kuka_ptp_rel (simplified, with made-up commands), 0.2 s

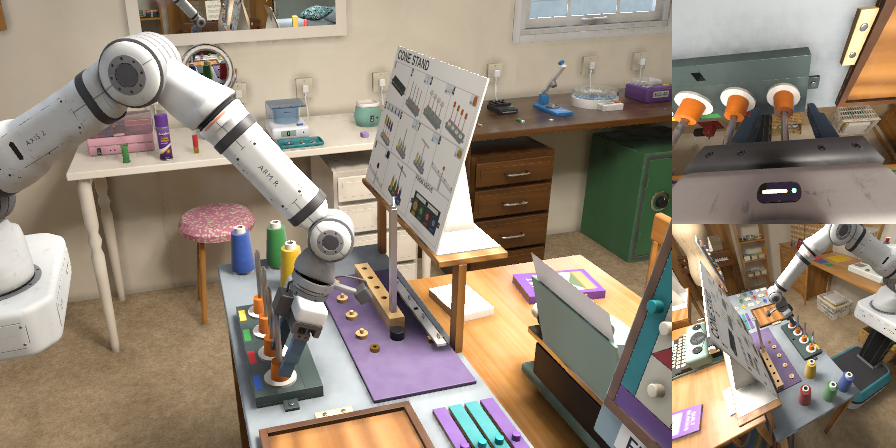R joints 27 53 86 -10 64 -17, 519 -271 65, -40 2 -91, -5 -100 0, 66. Torso joints 504. Camera 355 -1150 671, 27 88 -39, 95 -30 -3

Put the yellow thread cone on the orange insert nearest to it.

PTP_REL {A1 -0.57, A2 -1.16, A3 -1.41, A4 0.45, A5 2.63, A6 -0.07}
